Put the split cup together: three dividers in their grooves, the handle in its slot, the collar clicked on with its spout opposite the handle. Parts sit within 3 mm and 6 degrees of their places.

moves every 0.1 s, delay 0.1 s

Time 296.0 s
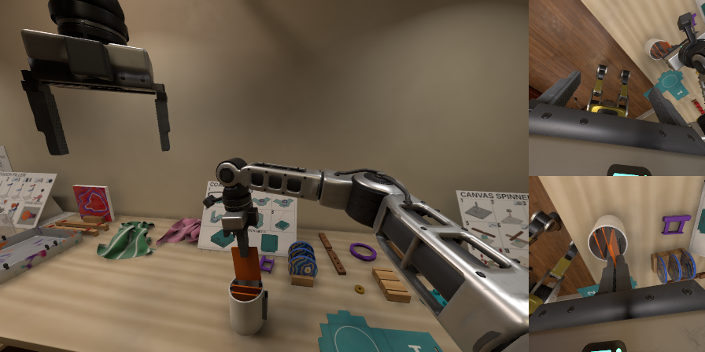C515 R489580347510599498513501599002e551532325 L449510312500600500590500543110e437489249

R498502500
R499503500
R500504500
R502505500501500502500
R504505499501500504500
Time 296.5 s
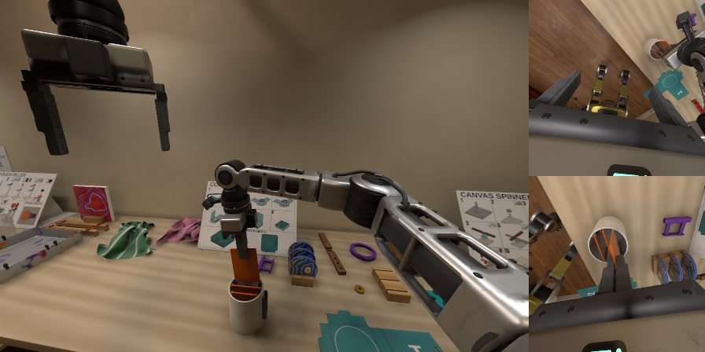C515 R488582347510599498513500599002e551533325 L449510312500600500590500543110e437489250

R503503499500500504500
hold
hold
R500500500
hold
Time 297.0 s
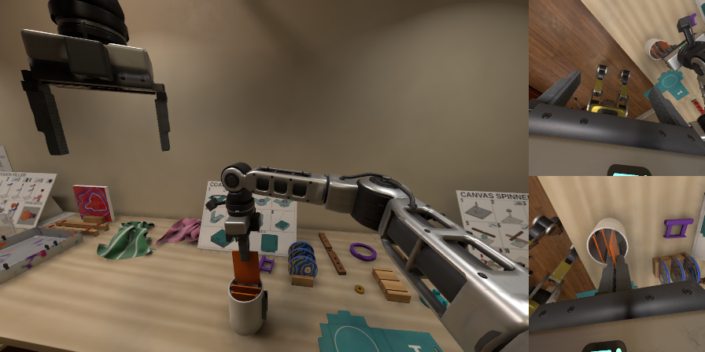C515 R489583347506600499513501599002e554534325 L449510312500600500590500543110e437489249

R501503500500500501500
R503508500501500503500
R504514500501500505500
R503519500500500504500
R501524500500500502500
